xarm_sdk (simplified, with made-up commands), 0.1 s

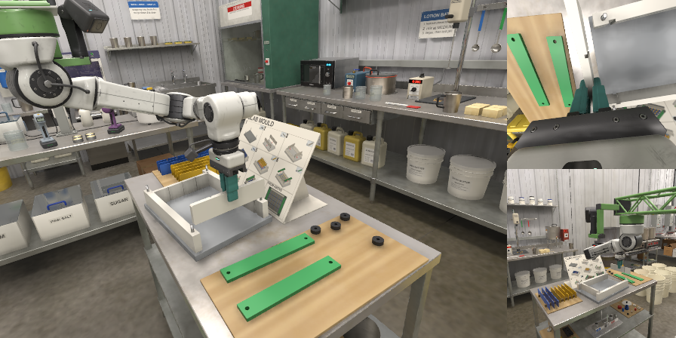R 670 -269 167, -1 0 -100, -9 100 0, 11. Base. Camera 385 -888 526, 46 79 -39, 85 -53 -7
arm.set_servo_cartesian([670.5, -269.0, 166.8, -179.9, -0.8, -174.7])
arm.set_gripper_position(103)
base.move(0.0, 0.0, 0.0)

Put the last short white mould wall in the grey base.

arm.set_servo_cartesian([678.7, -222.2, 166.4, -179.9, -1.5, -173.7])
arm.set_gripper_position(4)
base.move(-0.1, 0.3, 0.0)
